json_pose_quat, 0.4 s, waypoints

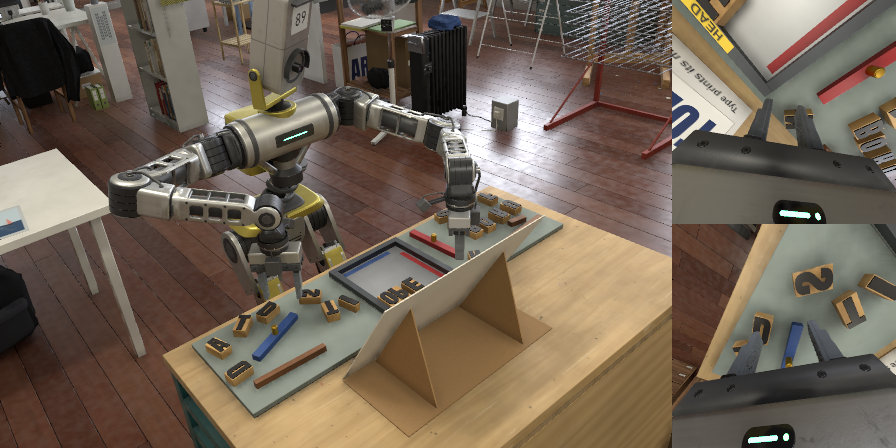R 392 -259 76, 1 0 -100, 67 74 0, 64. L 556 140 77, 0 0 -100, -66 75 0, 32. Base. Camera 1405 -775 904, -71 48 -51, 60 79 -10
{"right": {"position": [0.392, -0.259, 0.076], "rotation": [0.004, 0.359, 0.933, 0.000], "gripper": 0.064}, "left": {"position": [0.556, 0.140, 0.077], "rotation": [0.001, -0.351, 0.937, 0.001], "gripper": 0.032}, "base": [0.000, 0.000, 0.000]}

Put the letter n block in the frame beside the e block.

{"right": {"rotation": [0.004, 0.360, 0.933, -0.001]}, "left": {"position": [0.562, 0.191, 0.077], "rotation": [0.001, -0.476, 0.879, 0.002]}}
